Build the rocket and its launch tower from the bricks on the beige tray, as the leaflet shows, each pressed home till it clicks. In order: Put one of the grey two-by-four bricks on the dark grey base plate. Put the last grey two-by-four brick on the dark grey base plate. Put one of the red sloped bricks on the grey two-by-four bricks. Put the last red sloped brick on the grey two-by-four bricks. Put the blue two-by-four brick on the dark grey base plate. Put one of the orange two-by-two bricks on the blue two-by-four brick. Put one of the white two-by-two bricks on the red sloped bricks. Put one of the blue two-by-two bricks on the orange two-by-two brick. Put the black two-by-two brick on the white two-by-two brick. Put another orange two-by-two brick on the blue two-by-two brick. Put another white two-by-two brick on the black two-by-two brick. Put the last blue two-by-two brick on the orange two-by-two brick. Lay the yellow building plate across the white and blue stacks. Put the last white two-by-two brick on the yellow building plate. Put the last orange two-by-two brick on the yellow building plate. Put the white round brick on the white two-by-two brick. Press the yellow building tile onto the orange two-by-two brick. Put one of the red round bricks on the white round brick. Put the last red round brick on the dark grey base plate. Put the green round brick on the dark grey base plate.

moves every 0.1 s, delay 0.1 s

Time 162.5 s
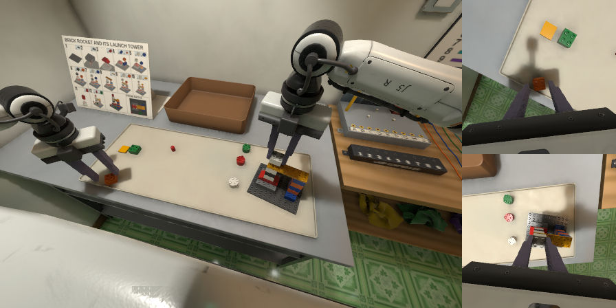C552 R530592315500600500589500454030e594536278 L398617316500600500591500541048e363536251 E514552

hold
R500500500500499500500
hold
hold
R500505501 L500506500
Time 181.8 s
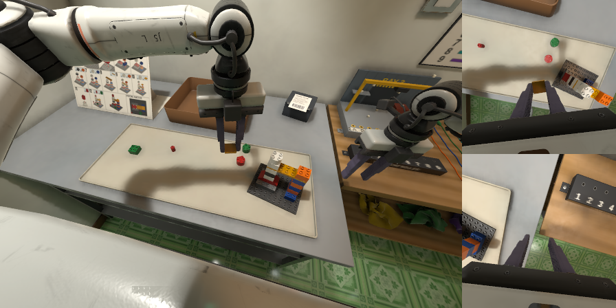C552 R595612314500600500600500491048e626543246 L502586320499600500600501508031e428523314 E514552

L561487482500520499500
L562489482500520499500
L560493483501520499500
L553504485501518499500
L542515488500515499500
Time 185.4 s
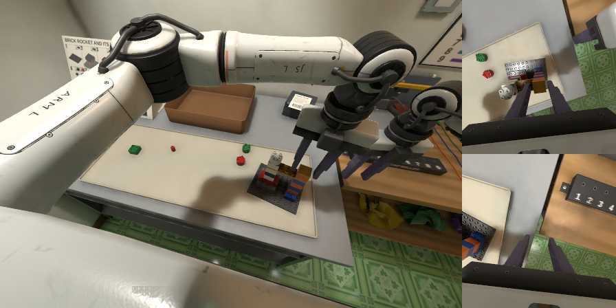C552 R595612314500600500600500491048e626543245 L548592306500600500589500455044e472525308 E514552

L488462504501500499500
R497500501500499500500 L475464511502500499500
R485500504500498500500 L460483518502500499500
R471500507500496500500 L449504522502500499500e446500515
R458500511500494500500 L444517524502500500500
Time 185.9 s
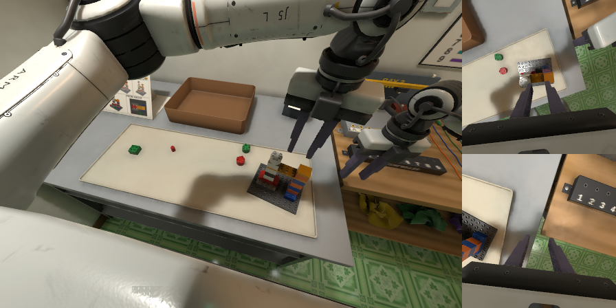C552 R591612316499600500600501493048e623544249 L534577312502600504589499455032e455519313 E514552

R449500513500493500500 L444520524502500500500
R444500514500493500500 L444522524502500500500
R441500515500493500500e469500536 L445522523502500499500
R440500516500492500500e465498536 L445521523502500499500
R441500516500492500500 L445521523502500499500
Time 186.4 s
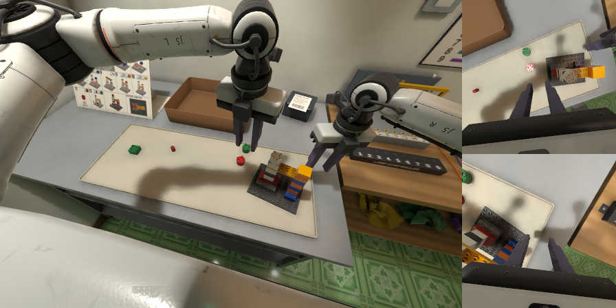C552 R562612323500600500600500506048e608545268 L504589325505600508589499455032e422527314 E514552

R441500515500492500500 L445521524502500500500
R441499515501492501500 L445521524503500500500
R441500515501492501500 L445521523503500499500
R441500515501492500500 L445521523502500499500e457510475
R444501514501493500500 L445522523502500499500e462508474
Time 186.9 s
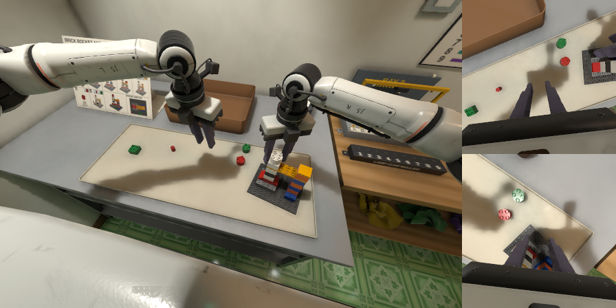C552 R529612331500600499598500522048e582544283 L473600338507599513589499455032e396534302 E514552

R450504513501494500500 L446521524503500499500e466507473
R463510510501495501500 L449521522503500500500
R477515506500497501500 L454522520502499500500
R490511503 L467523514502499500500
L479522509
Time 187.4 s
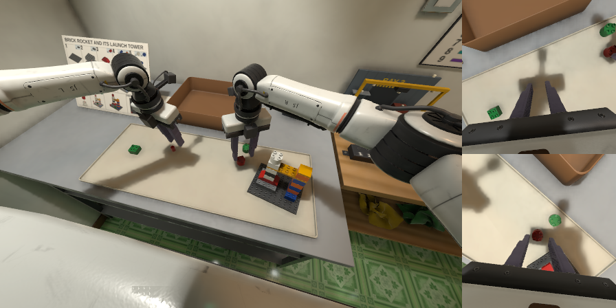C552 R508616336500600499595500530048e564546286 L446612349509598516589500455032e382538290 E514552

L490514504501500500500
R501501500501500500500
L500500500
R500500500
hold
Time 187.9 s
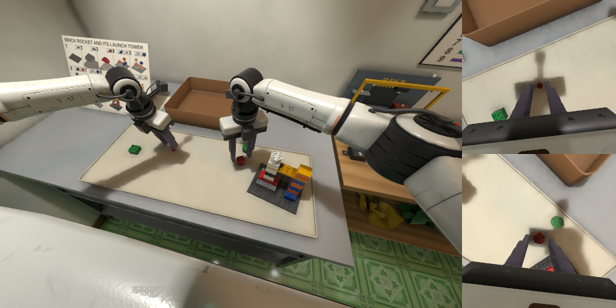C552 R508617336500600500595500530048e564546286 L442617351509598518589500455032e381539289 E514552

hold
L501499500
hold
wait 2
R500507500
R500513500
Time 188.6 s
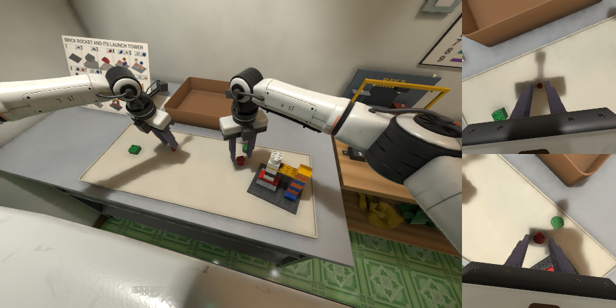C552 R508617336500600500595500530048e564547286 L442617351509598518589500455032e381539289 E514552

R500514500
R500511500
R500506500
hold
hold
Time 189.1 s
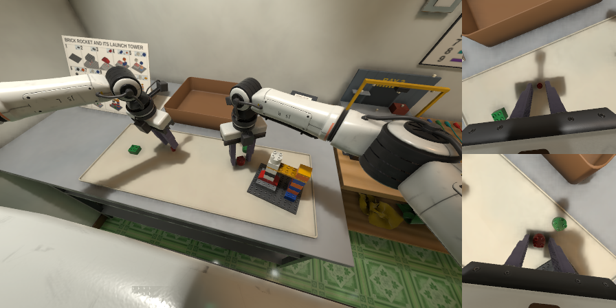C552 R508623336500600500595500530048e564549286 L442617351509598518589500455032e381539289 E514552

R500500500500500500460
R500500500500500500460
R500500500500500500460
hold
R500500500500500500462
hold
R500497500
R500484500
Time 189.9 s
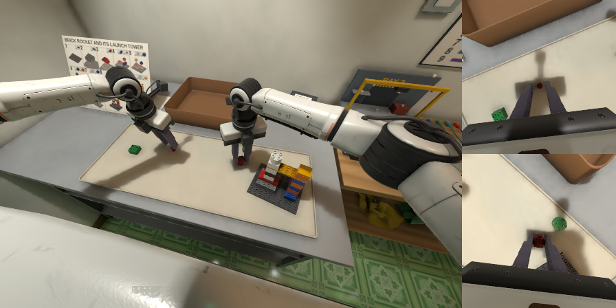C552 R508623336500600500595500530030e564549286 L442617351509598518589500455032e381539289 E514552

R500468501500502500500
R500454501500511500500
R502446499499520500500
R506443494499524500500
R513445487499526500500
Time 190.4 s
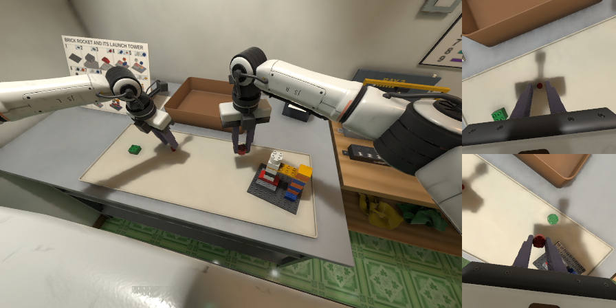C552 R508604336500600500599500515030e565540287 L442617351509598518589500455032e381539289 E514552

R524454476500526500500
R535466467499525500500e544483489
R538479464499523500500e547483484
R534489467498521500500
R525500475498514500500
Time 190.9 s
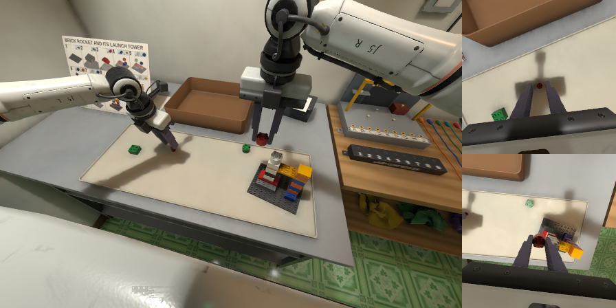C552 R524581321500600502593501464030e589527280 L442617351509598518589500455032e381539289 E514552

R516508484498507500500
R508508492499503499500 L500500500
hold
R500501500
hold
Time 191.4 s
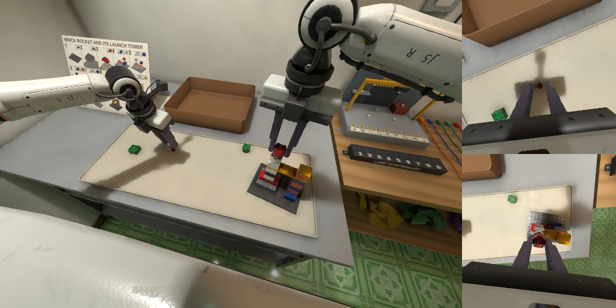C552 R530582315500600500589500455030e594528278 L442616351509598518589500455032e381539289 E514552

hold
hold
R500505501 L500506499
R500509501500501501500 L501512499
R499507501 L501513500
L500511500
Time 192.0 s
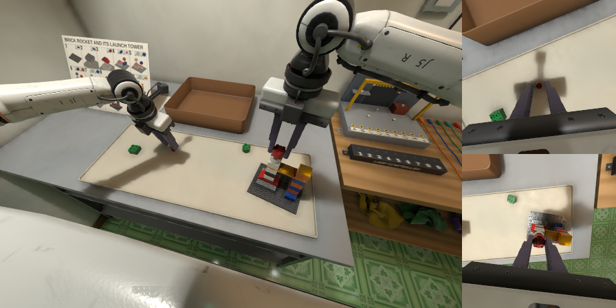C552 R530585315499600500589501454030e594530278 L443620350509598518589500455032e381540289 E514552

R500501500
R501501500 L500502500
R501502500
R500503501
R500508500
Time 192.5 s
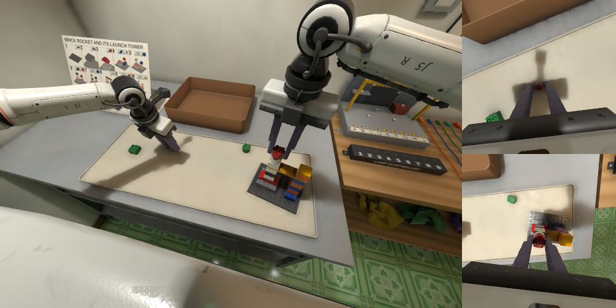C552 R530585316499600500589501454030e594530278 L443622350509598518589500455032e382540290 E514552

R500512500
R500511500
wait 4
L500501501
hold
hold
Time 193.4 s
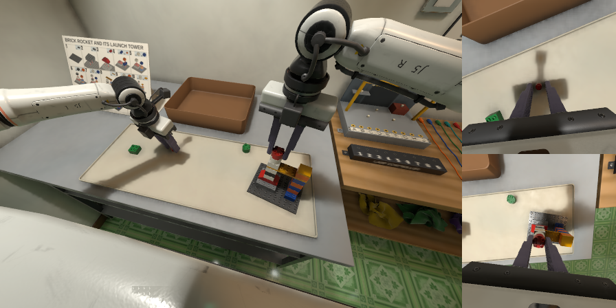C552 R530586316499600500589501454030e594530278 L443622350509598518589500455032e382540290 E514552

hold
R500505500
R500501500
R500500500 L500500501
R500500500500500500514 L499500500500500500468
L500500500
L500500500
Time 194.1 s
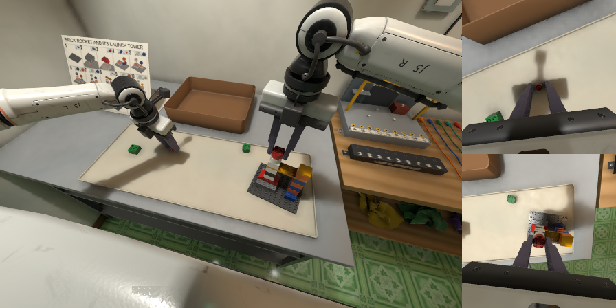C552 R530586315499600500589501454030e594530278 L442622350509598518589500455032e382540290 E514552

hold
hold
hold
R500497500 L502500499
R501484500 L512499493
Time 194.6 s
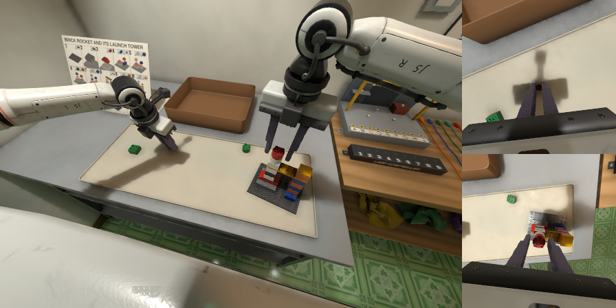C552 R530586315499600500589501454044e594530278 L442622350509598518589500455014e382540290 E514552

R505471497500500500504 L525497485
R519471487e516475487 L536495478e511497513
R535480476e531479476 L544494474
R545495468e543497467 L548493471
R549508465e544507462 L551494470
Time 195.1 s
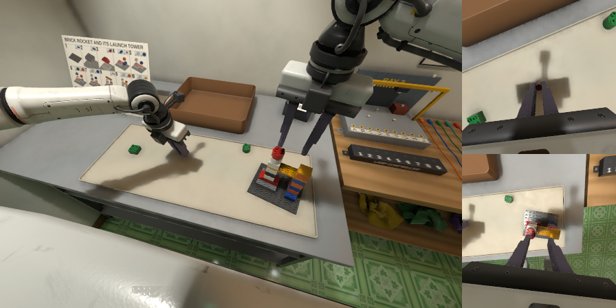C552 R538574310500600500589501454044e602522272 L457620342509598518589500455014e387540295 E514552

R551515465 L551493470
R551517464 L551493469
R550517464 L551493469
R550518465 L551494469
R548519467499500499500 L550494470
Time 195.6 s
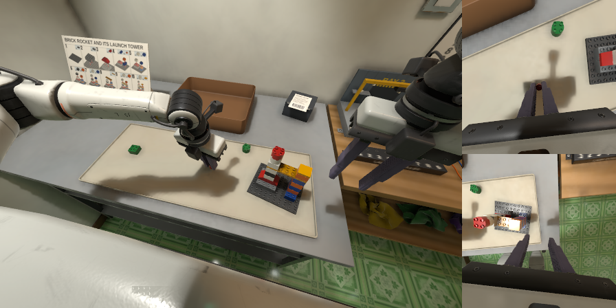C552 R568582289499600501589501454048e628530240 L488616323508598518589501455014e411541310 E514552

R542519470 L549494471
R531521478 L544496473
R520521485 L538500477
R510513493 L527507484
L515512491
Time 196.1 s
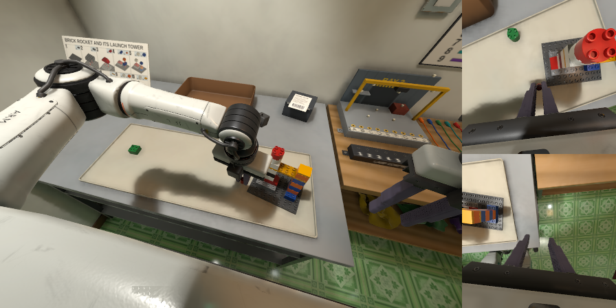C552 R586593277499600500589501454048e634535220 L512614309508598518589501455014e435543316 E514552

R500500500 L506509496
hold
L500501500
hold
L500501500
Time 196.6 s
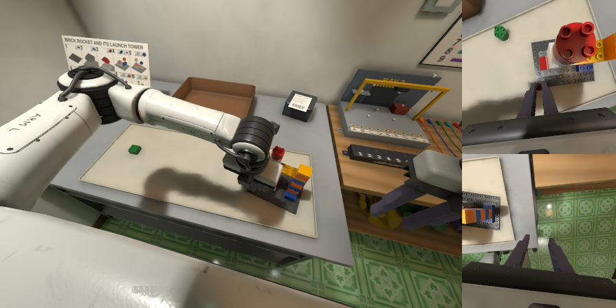C552 R586593277500600500589500454048e634535220 L514618308509598518589500455014e436544316 E514552

L500504500
L501508499
L501506499
L501503499
L500501500
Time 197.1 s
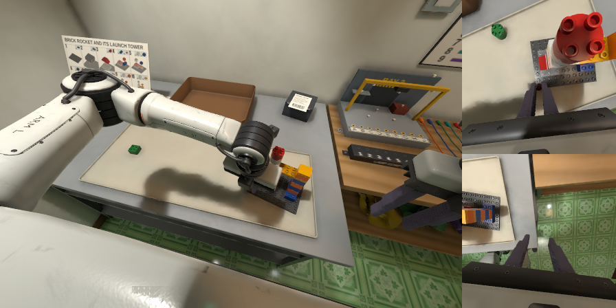C552 R586593277500600500589500454048e634535220 L515620308509598518589500455014e437546316 E514552

L500501501
hold
L499502500
L499506500
L499509500
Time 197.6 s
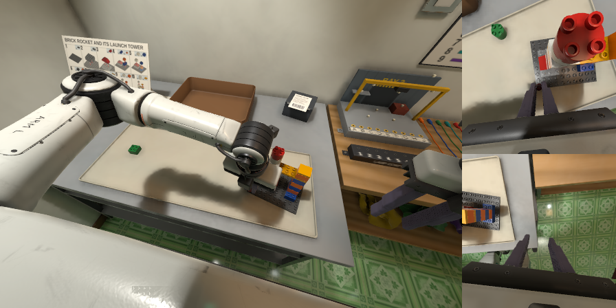C552 R586593277500600500589500454048e634535220 L515621308509598518589500455014e437546316 E514552

L500507500
hold
hold
L499503500
L499501500500500500514
L500500500
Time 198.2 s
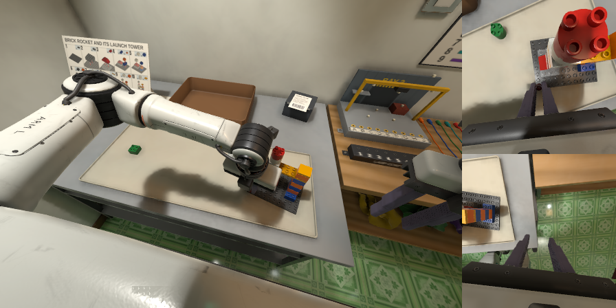C552 R586593277500600500589500454048e634535220 L515621308509598518589500455014e437546316 E514552

hold
hold
L500498500
L500486500
L499472502500500500520
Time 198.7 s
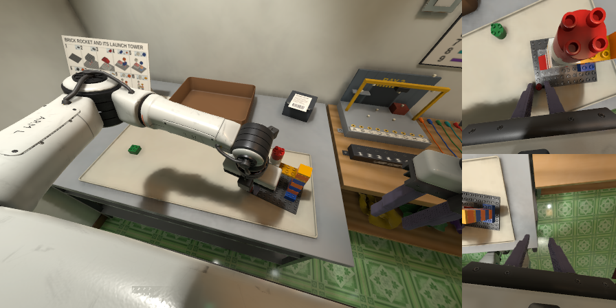C552 R586593277500600500589500454048e634535220 L515618307509598518589500455028e437545316 E514552

L498461508500502500500
L495459516500503500500
L489469532500504500500
L484483546499504501500
L482495553499504500500
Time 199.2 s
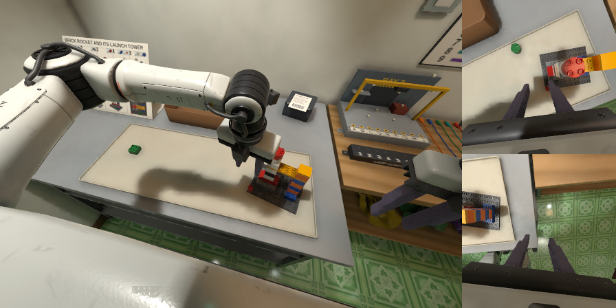C552 R586593277500600500589500454048e634535220 L510601321510598517587500450048e429536316 E514552

L484502555500504500500
L491507556501504500500
L501512553501504500500
L515520538501504500500
L525527522501504500500
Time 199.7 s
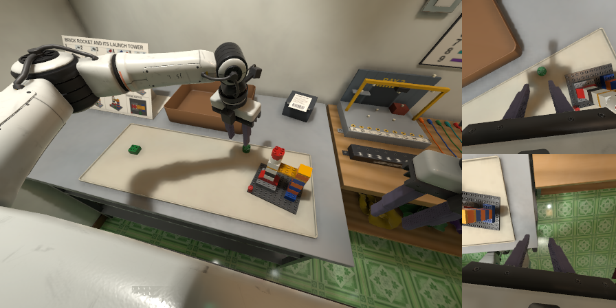C552 R586593277500600500589500454048e634535220 L508606348511598515583499444048e429539315 E514552

L521530510
L510528504501501500500
L504517500
L502506499
hold
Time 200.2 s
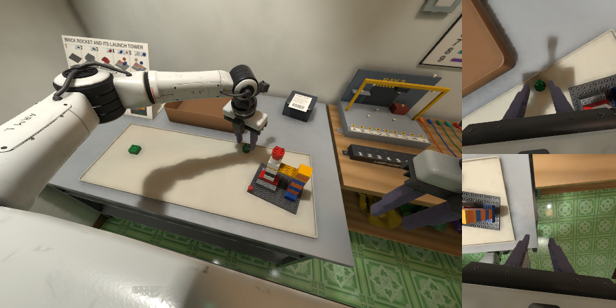C552 R586593277500600500589500454048e634535220 L514617351511598516581500441048e435544316 E514552

hold
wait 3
L500500499
hold
hold
hold
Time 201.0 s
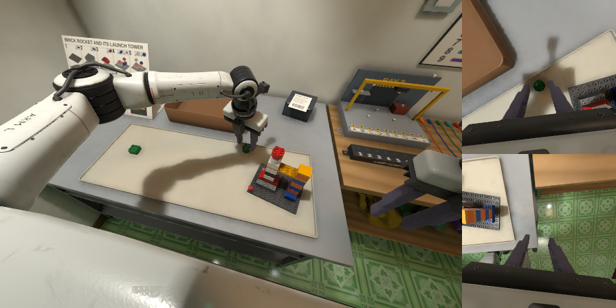C552 R586593277500600500589500454048e634535220 L514617351512598516581500441048e435544316 E514552

L500506500
L500511499
L500513499
L500510500
L500505500
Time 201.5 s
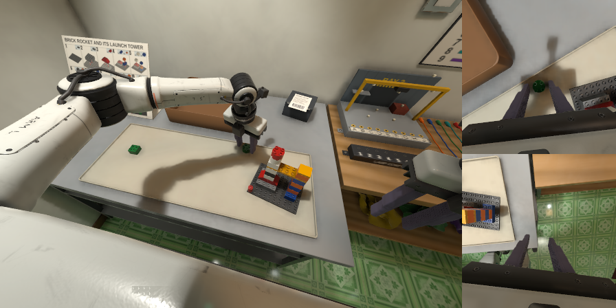C552 R586593277500600500589500454048e634535220 L514622351511598516581500441048e435546315 E514552

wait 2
L500500500500500500460
L500500500500500500460
L500500500500500500460
hold
L500500500500500500466
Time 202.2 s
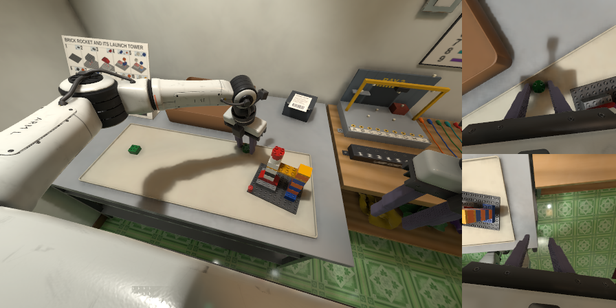C552 R586593277500600500589500454048e634535220 L514622351511598516581500441031e435546315 E514552

hold
L500498499
L500487495
L499476488
L498474472500499500500
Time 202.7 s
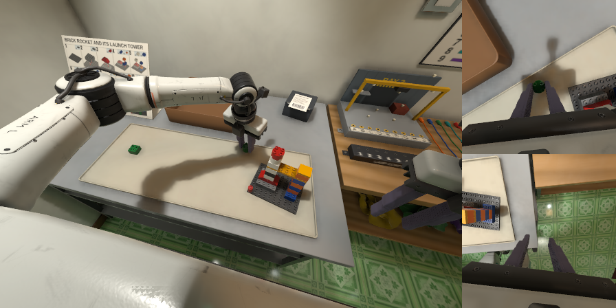C552 R586593277500600500589500454048e634535220 L514617348512598516581500441030e434544316 E514552

L497478456500498500500
L496483447500497501500
L495487442499496501500e496490500
L496488440498496501500e500489501
Re500498500 L497489440498497500500e506493501
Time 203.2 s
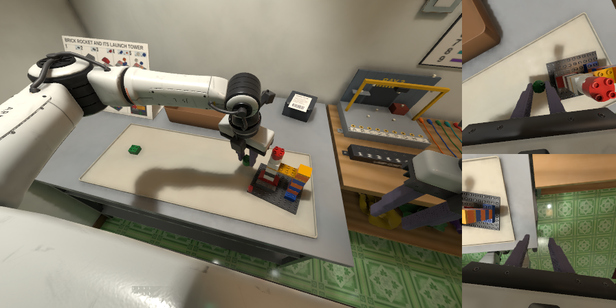C552 R586593277500600500589500454048e634535220 L512607320511598517584500446030e430538316 E514552

L503491441499497501500
L513494446499497501500
L532502464499497500500
L547509484499497500500
L546518498499497500500
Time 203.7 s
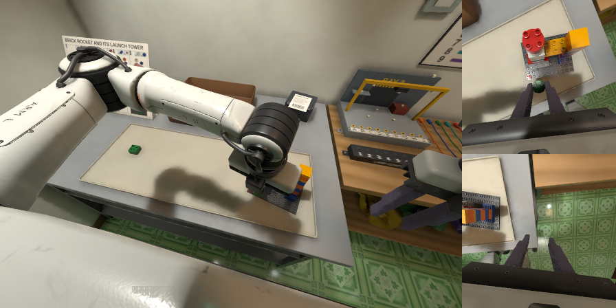C552 R586593277500600500589500454048e634534220 L524606297509598517587501451030e449538316 E514552

L537523504500497499500
L522525504
L510523502
L503514501
hold
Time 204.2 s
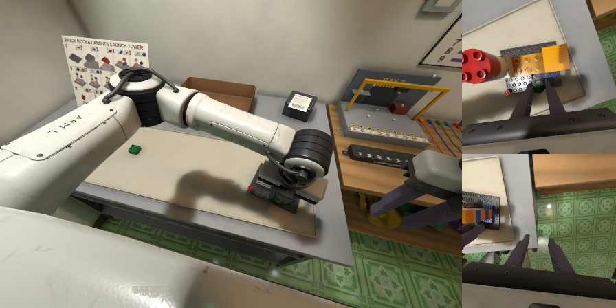C552 R586593277500600500589500454048e634534220 L535618299509598517589500454030e459544314 E514552

hold
hold
L500504501
L500508501
L500506501
hold
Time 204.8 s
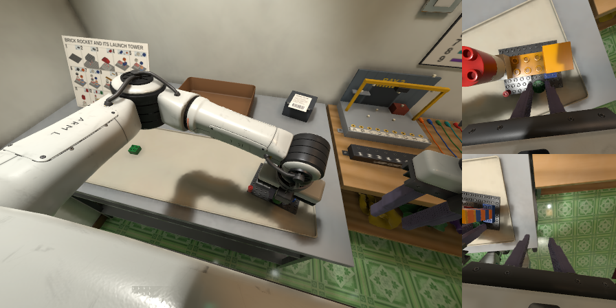C552 R586593277500600500589500454048e634534220 L535620299509598517589500454030e459545313 E514552

L500501500
L499502499
L500501499
L500502499
L500507499
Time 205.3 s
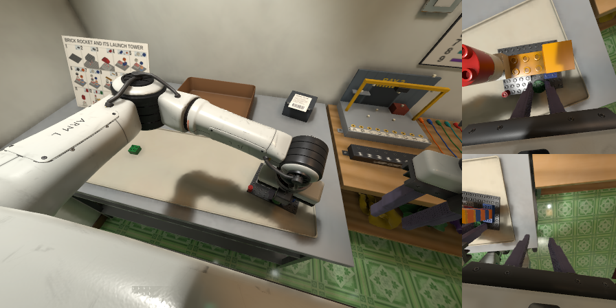C552 R586593277500600500589500454048e634534220 L535620299509598518589500454030e459545313 E514552

L499512499
L499511499
L499510499
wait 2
L499505499
L499500499499500501514
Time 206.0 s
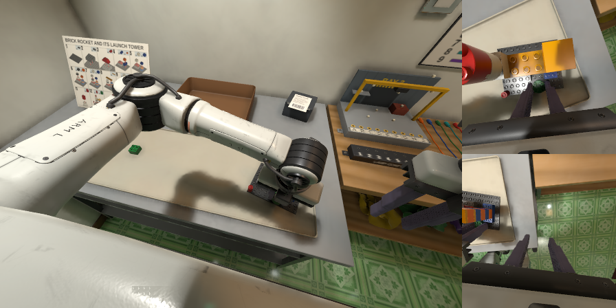C552 R586593277500600500589500454048e634534220 L535621299510598518589500454030e459546314 E514552

hold
L500499500
hold
L500497500
L500486500
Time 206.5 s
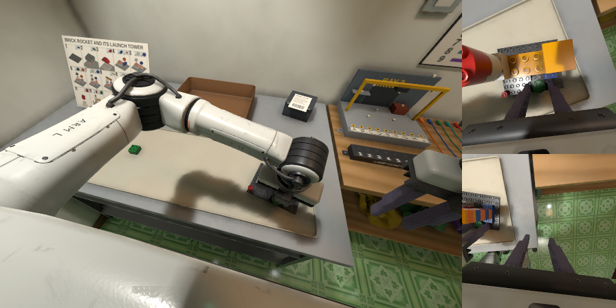C552 R586593277500600500589500454048e634534220 L535620299509598517589500454044e459545313 E514552

L498473500500500500507
L487465501498500501500
L474463502496500502500
L461467504496500502500
L452474505496500503500
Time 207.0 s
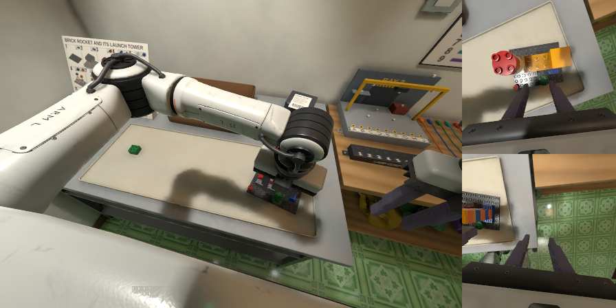C552 R586593277500600500589500454048e634534220 L527604299508599514589500454051e449536316 E514552

L447480505495499503500
L445483505495500503500
L444484505495500503500
L444485505495500504500
L448488505495500504500
